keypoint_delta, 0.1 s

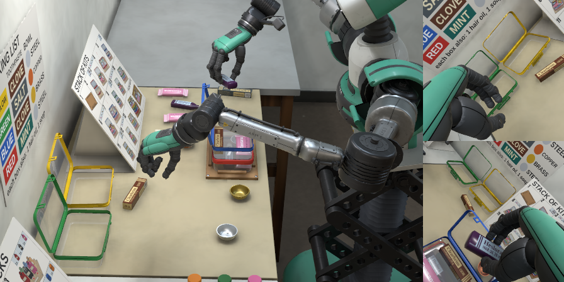R 51 826 1620, -9 99 -14, -88 -15 -46, 24, tips 16 28 124, 24 68 125, 7 68 125, -10 43 56, -22 42 51. L -106 871 1241, -8 100 5, 94 9 -33, 15, tips 15 -32 124, 23 -62 125, 6 -62 125, -10 -40 66, -21 -39 60. Base. Camera 1075, 1 54 84, 100 -1 0

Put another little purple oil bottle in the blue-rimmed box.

R524539477484496487505501512t501519494i499491497m499491497r500500501l501499501 L499501500505500498497499501t500500500m500500500r500500500l500500500 B500500500
